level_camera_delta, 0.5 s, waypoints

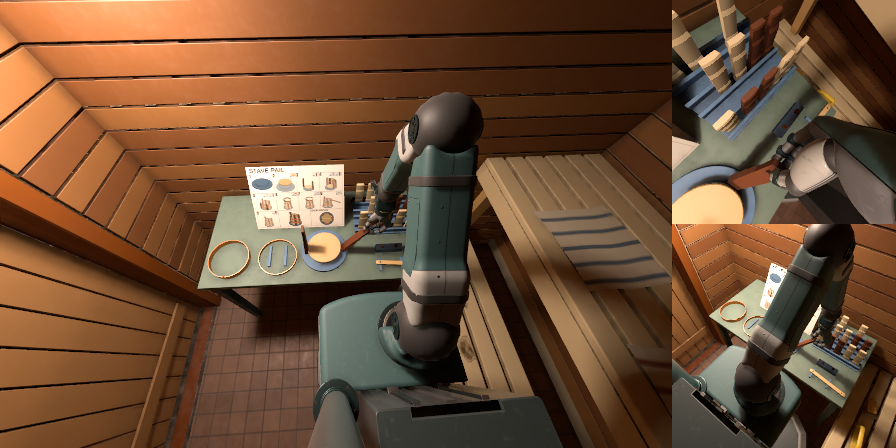R 128 766 456, -60 80 -6, 80 60 -3, 6, tips 14 35 124, 24 56 125, 6 57 125. Base. Head -4 58. Camera 1744, 0 85 53, 100 0 0

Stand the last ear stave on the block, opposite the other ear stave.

R500499501500500500508t500496500i500505500m500504500 B500500499
